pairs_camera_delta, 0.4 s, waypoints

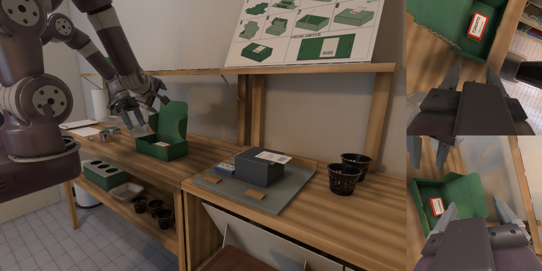R -176 -141 895, 15 14 98, 37 -92 7, 86. L -297 -48 1026, 43 90 1, -51 26 -82, 60. Base. Camera 1134, -3 -96 -27

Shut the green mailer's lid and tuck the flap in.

R: position x=+14 y=-47 z=+30 rotation rx=+7.4 ry=-1.4 rz=-12.8 | L: position x=+32 y=+27 z=+14 rotation rx=+0.4 ry=+9.5 rz=+3.5 | base forward=+0 left=+0 turn_left=+0.0
